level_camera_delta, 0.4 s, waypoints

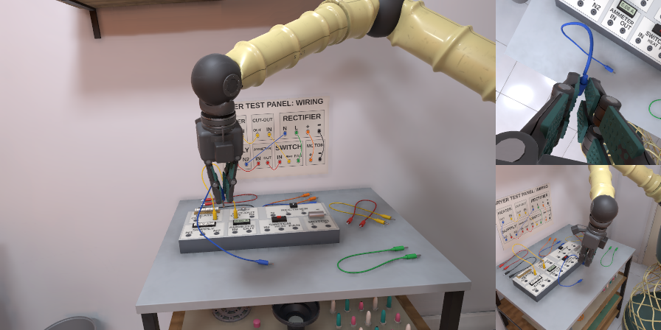R -69 247 621, -6 97 24, 97 0 26, 10. Camera 499, -2 30 95, 100 6 0

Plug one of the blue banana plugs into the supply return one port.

R427557605522450513490
